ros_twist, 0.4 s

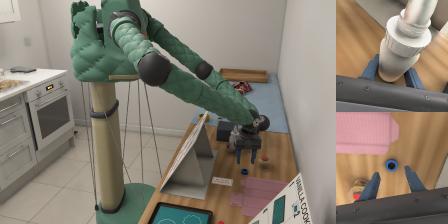R 684 -540 65, 0 0 -100, -100 -7 0, 54. L 650 -354 26, -74 -42 -52, -50 87 0, 49. Base. Camera 440 -1715 774, -9 92 -37, 100 9 -2

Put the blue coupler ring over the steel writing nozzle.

right_twist: {linear: {x: 0.001, y: 0.000, z: -0.039}, angular: {x: 0.00, y: 0.00, z: 0.00}}
right_gripper: {position: 0.054}
left_twist: {linear: {x: 0.000, y: 0.000, z: 0.000}, angular: {x: 0.00, y: 0.00, z: 0.00}}
left_gripper: {position: 0.039}
cmd_vel: {linear: {x: 0.000, y: 0.000}, angular: {z: 0.000}}
